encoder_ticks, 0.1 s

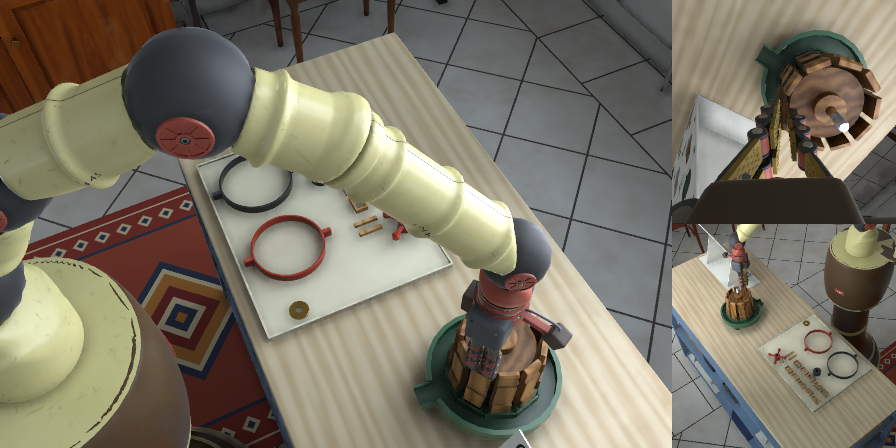R joints 37 32 25 80 -1 43 -143, 540 -402 202, 0 -1 -100, 96 27 -1, 8. Torso joints 382. Base. Camera 127 -645 1163, 34 48 -81, 78 -62 -5
2475,2407,2330,2958,2036,2541,425,8,382,0,0,2048

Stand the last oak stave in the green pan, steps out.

2475,2412,2331,2954,2036,2538,425,0,382,0,0,2048
